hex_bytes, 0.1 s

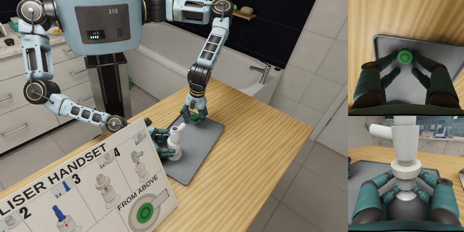R 31 604 501, 94 19 -29, -30 0 -95, 35, tips 18 -25 131, 19 26 130, -19 17 129, -19 -16 129. L 119 622 680, 0 100 0, 91 0 -42, 27, tips 18 20 131, 19 -24 132, -19 -20 131, -19 20 131. Base. Camera 641, 4 67 74, 100 -6 0

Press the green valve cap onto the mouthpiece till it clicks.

800800800800800800D39800800800800800800800800800800800800800800800800800800E218008237F68007BE7F98008338008007CC800800800800
